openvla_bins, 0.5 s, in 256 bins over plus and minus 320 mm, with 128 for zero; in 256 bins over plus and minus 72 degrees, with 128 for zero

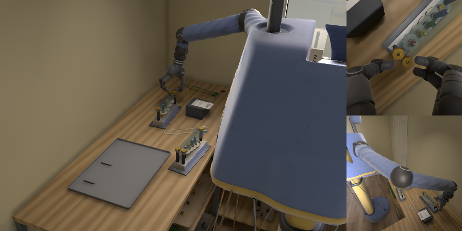R -14 -149 2267, -24 88 41, -90 -3 -44, 44, tips 0 -34 159, 15 32 160, -15 32 160. Base. Camera 1127, 1 -87 -50

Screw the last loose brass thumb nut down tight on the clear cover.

134 133 119 128 128 128 73 128 128 128 128 128 128 128 128 128 128 128 128
